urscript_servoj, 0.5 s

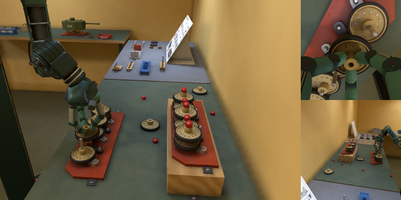R joints 94 9 110 35 -96 128, 119 -369 90, 0 0 -100, -86 51 0, 16, tips 0 -16 152, 14 8 152, -14 8 153. Torso joints 725. Base. Camera -33 -985 500, 47 76 -46, 86 -52 2
servoj([1.6372, 0.1537, 1.9128, 0.6183, -1.6820, 2.2299])
rq_move(228)
set_thumb([0.000, -0.016, 0.152])
set_index([0.014, 0.008, 0.152])
set_middle([-0.014, 0.008, 0.153])
set_torso([0.725])
set_base([0.000, 0.000, 0.0000])

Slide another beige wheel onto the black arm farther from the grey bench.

servoj([1.6391, 0.1302, 1.8411, 0.6151, -1.6058, 2.1739])
rq_move(252)
set_thumb([0.000, -0.015, 0.151])
set_index([0.012, 0.006, 0.151])
set_middle([-0.012, 0.007, 0.152])
